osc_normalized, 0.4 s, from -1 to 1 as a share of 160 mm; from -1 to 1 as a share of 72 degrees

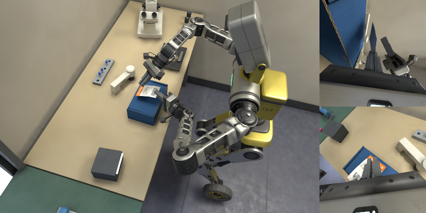R 531 47 172, 49 50 -71, 71 -70 0, 5. L 448 65 142, 82 -57 -7, 8 -1 100, 0. Base. Camera 270 835 1112, 12 -58 -81, -97 -24 3

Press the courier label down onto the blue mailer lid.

[0.000, -0.012, -0.260, 0.000, 0.000, 0.000, 0.86, -0.004, -0.009, -0.199, 0.000, 0.000, -0.004, 1.00, 0.000, 0.000, 0.000]
